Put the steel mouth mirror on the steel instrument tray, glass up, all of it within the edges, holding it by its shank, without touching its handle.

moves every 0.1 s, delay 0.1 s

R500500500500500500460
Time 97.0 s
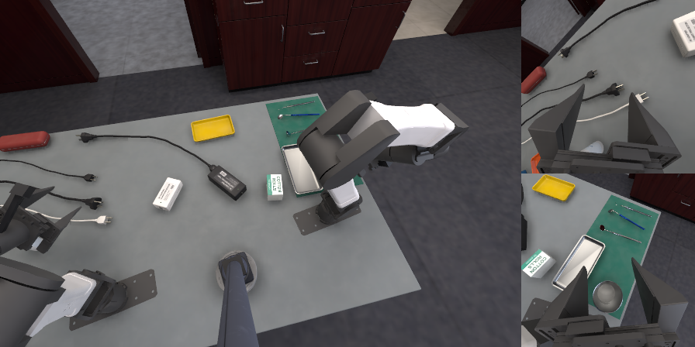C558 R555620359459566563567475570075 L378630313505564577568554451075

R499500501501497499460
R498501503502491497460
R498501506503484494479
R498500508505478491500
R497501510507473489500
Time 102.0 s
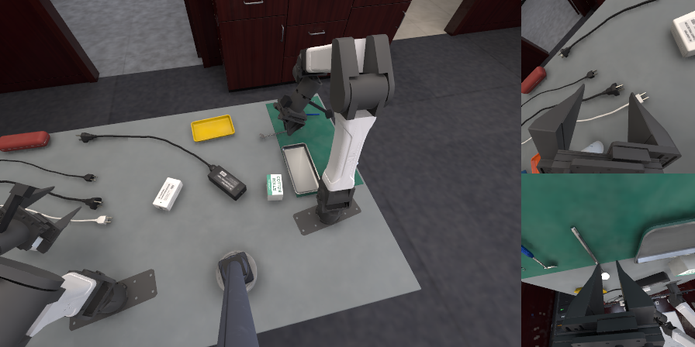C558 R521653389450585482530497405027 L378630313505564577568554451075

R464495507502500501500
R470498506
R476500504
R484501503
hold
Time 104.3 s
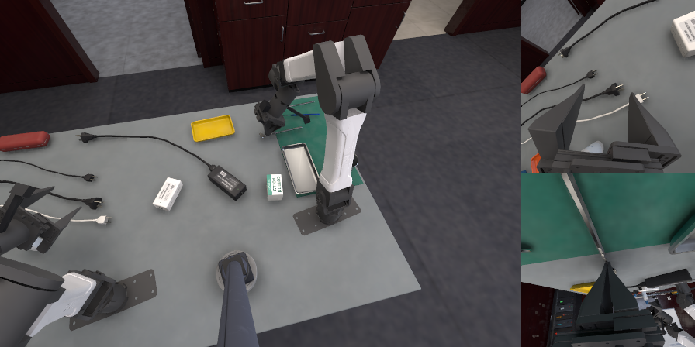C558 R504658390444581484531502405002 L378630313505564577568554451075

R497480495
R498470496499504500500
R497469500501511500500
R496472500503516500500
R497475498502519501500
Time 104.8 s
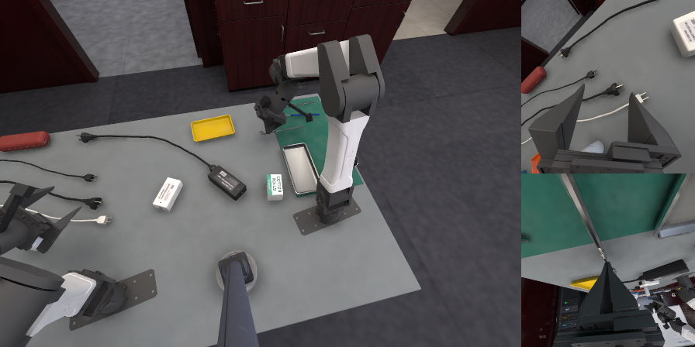C558 R504652388444581484524498403002 L378630313505564577568554451075

R499478494501519501500
R501481491500520500500
R503483489500520499500
R505485488500520500500
R507487488501520500500
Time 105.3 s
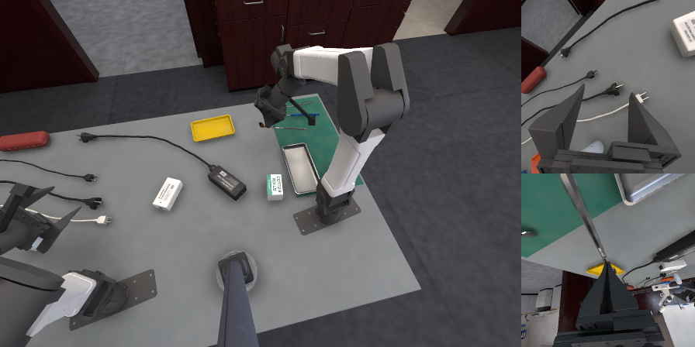C558 R504642385442581504491498400002 L378630313505564577568554451075

R509489487501520500500
R511492487501520500500
R513494487500520500500
R514497487500521500500
R516499488501521500500
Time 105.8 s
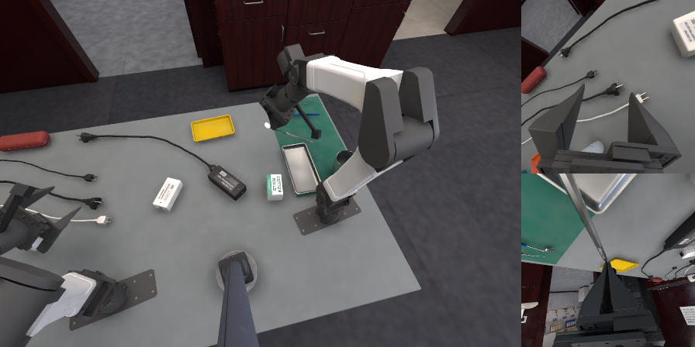C558 R509637378446581521458496409002 L378630313505564577568554451075

R517501489501521500500
R516502489500521501500
R516504490500521501500
R517506491501521500500
R518507492501521500500
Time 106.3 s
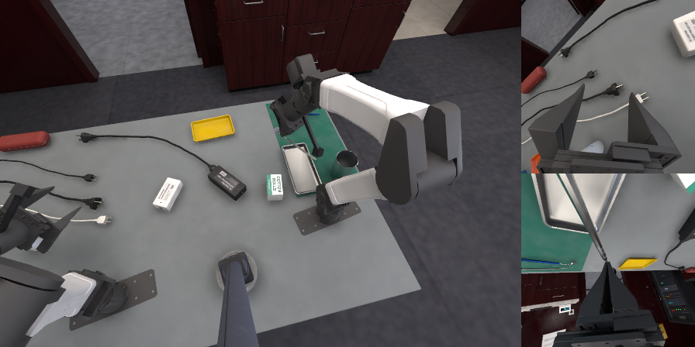C558 R516638372456582537429494429002 L378630313505564577568554451075

R518509493500521500500
R517511495500521500500
R516512496500522500500
R515513497501521500500
R512513498501519500500
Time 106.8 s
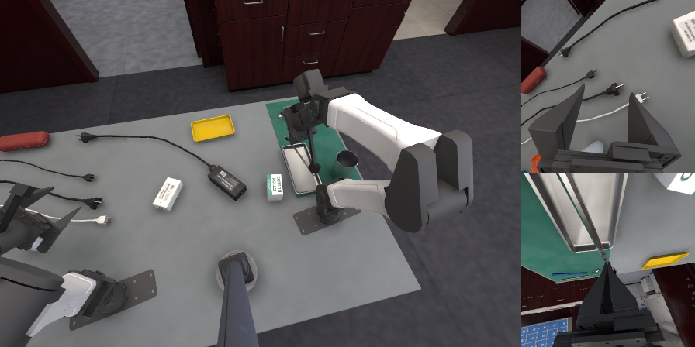C558 R524643367471583548410493458002 L378630313505564577568554451075

R510516499500515500500
R510520501499510500500
R508518501498506499500
R506512501
hold
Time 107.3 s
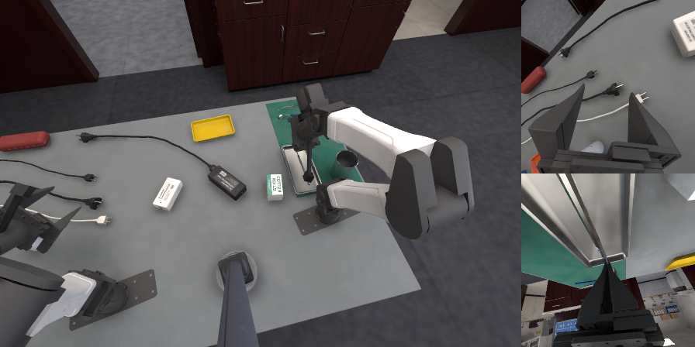C558 R529650366482584551403493477002 L378630313505564577568554451075

hold
hold
R503509501501501498500
R503515501501501497500
R503518500501501497500
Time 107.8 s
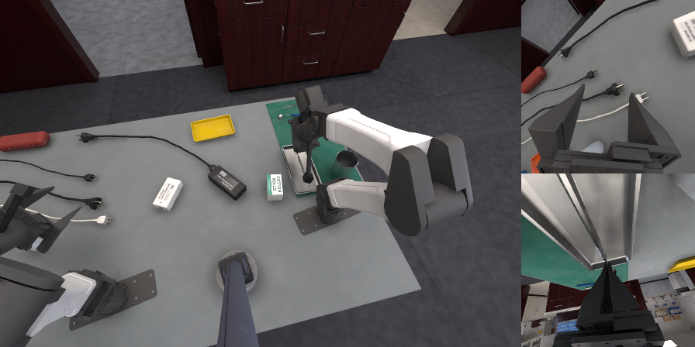C558 R529653366484584551403494478002 L378630313505564577568554451075

R501516499
R500514500500500499500
R500512500
R500507501501500499500
R501506498500500499500
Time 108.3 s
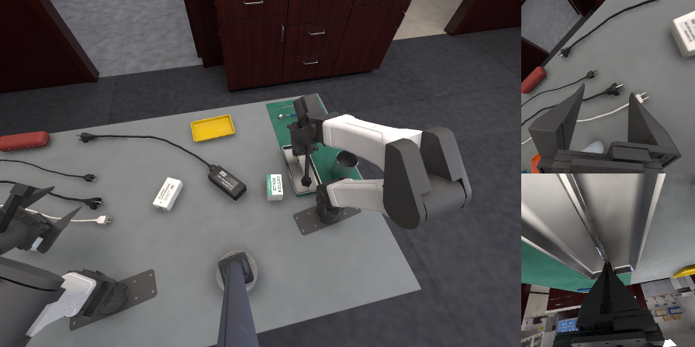C558 R529657367484583553403496478002 L378630313505564577568554451075

hold
hold
R502506495499501499520
hold
hold
hold
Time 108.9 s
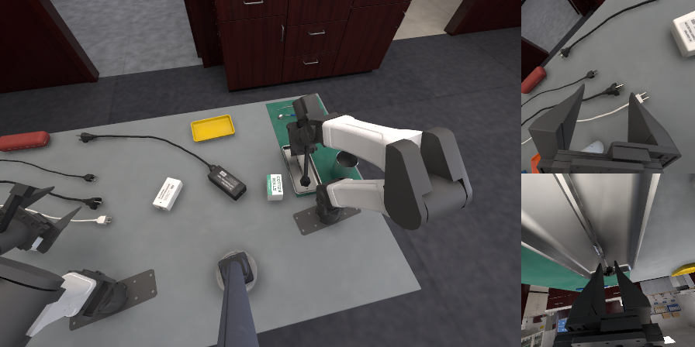C558 R529657367484583554403495478022 L378630313505564577568554451075

R504500497
R503489501501500499500
R502477502503500499500
R500466506506499500500
R500459508509499500500
R500457507511498501500
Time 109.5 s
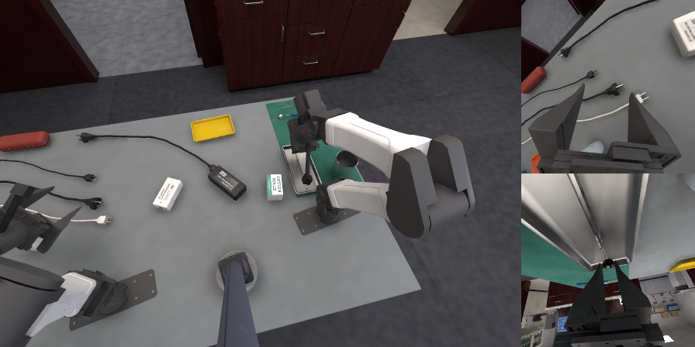C558 R529651368484582555403496477022 L378630313505564577568554451075

R500461506510499501500
R499466506509499500500
R500475505507499500500
hold
R501493501
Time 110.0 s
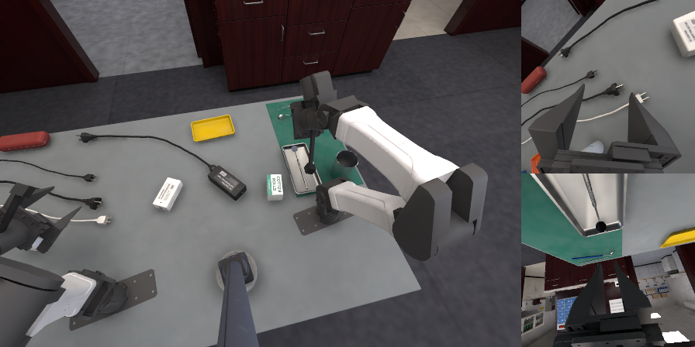C558 R528635371481572566403497475022 L378630313505564577568554451075

hold
hold
hold
hold
hold
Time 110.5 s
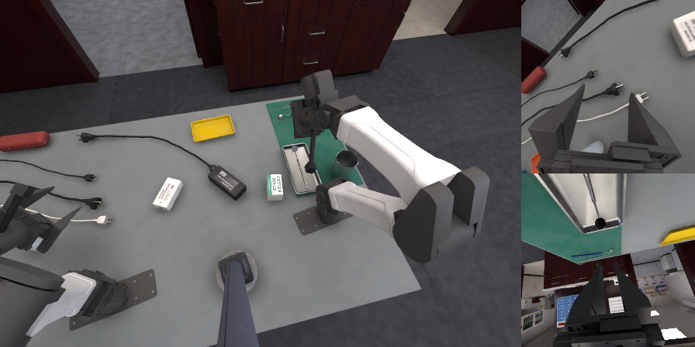C558 R528635371481572567403497475022 L378630313505564577568554451075

hold
hold
hold
hold
hold
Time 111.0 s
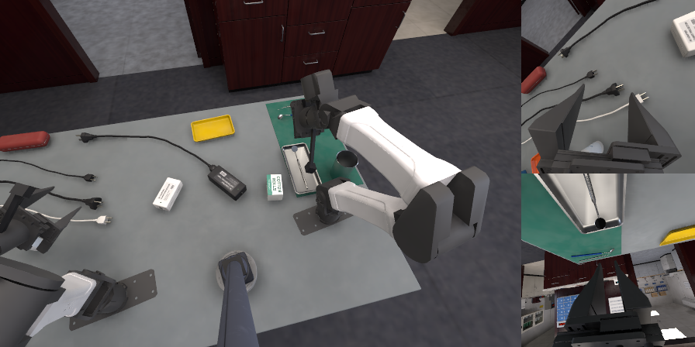C558 R528635371481572567403497475022 L378630313505564577568554451075

done
